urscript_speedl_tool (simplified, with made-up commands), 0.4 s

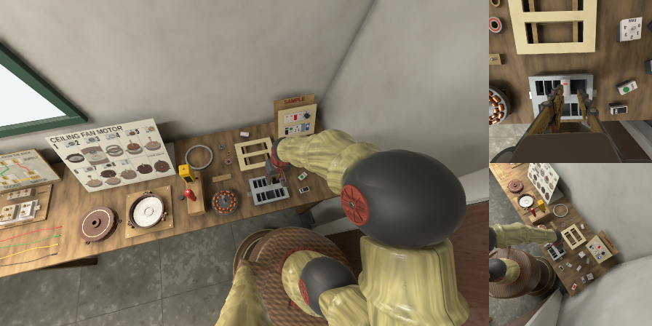R 133 829 308, 1 100 1, 97 -1 24, 30. Camera 915, 0 91 42, 100 0 0

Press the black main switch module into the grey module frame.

speedl(in_tool([-0.107, 0.204, -0.074, 0.01, -0.02, -0.15]), a=5)
rq_move(138)
